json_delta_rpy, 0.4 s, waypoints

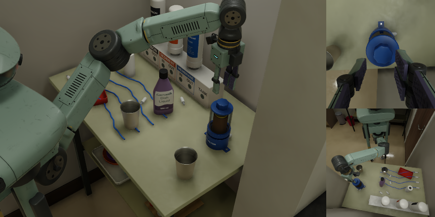R 715 -292 253, 1 0 -100, 93 -38 1, 41. Base. Camera -130 -639 963, 62 41 -67, 56 -83 0

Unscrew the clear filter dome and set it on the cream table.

{"arm": {"position": {"x": 2.7, "y": -5.7, "z": -16.0}, "rotation": {"roll": 0.1, "pitch": 0.1, "yaw": -5.1}, "grip": 0.52}, "base": {"forward": -0.4, "left": 0.5, "turn_left": 0.0}}
